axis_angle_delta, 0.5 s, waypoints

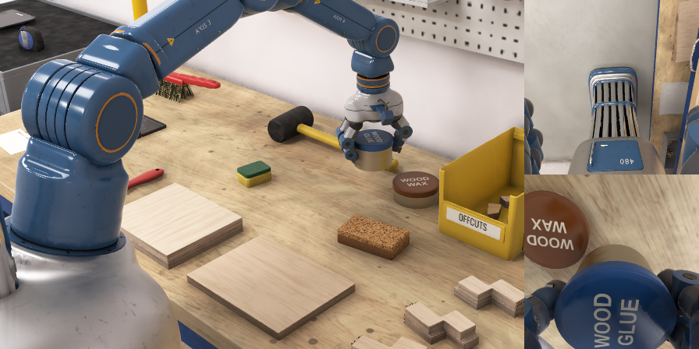R 64 -776 1006, 0 -4 -100, 57 82 -3, 63, tips 0 -42 115, 16 43 117, -15 43 117. L 517 -7 1237, 0 0 -100, 0 -100 0, 115, tips 0 72 116, 15 -71 117, -15 -71 117. Camera -808 265 1656, 67 -58 -46, -68 -73 -6

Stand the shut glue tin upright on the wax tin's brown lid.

right position: -6.6 -3.9 -1.2; rotation: -0.95 0.32 0.00 0.6; gripper: 4.8; thumb: 0.0 1.5 -0.4; index: 0.0 -1.5 -0.3; middle: 0.1 -1.5 -0.3
left position: 0.0 0.0 0.0
